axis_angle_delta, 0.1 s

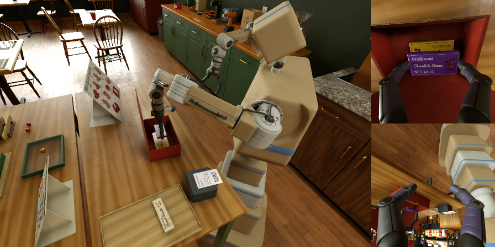R 334 -264 174, 0 43 -90, -100 0 0, 66, tips 0 -42 146, 0 41 146. L 487 126 115, -1 0 -100, -62 78 1, 94, tips 0 57 146, 0 -54 147. Base. Camera 90 780 825, 27 -70 -66, -93 -38 2

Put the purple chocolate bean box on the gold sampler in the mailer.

right position: 0.0 0.0 0.0; thumb: 0.0 0.0 0.0; index: 0.0 0.0 0.0
left position: 0.6 -0.4 0.0; rotation: -0.10 -0.98 -0.14 0.7; gripper: 7.9; thumb: 0.0 -1.5 0.0; index: 0.0 2.3 -0.1
base: 0.0 0.0 0.0
